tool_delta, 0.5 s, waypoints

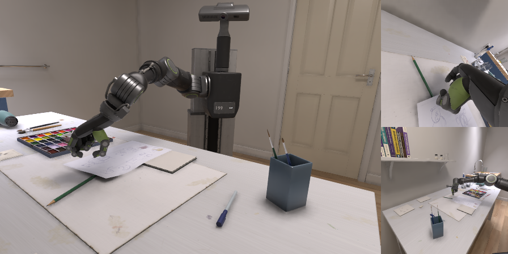R -271 249 608, -1 100 0, -99 -1 -10, 14, tips 18 30 97, 21 70 97, 6 50 71, -12 46 64, -25 44 58. Camera 317, 1 25 97, 100 -2 0

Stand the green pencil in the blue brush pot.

R511503559500500500501t500499500i500500500m500500500r500500499l500500499
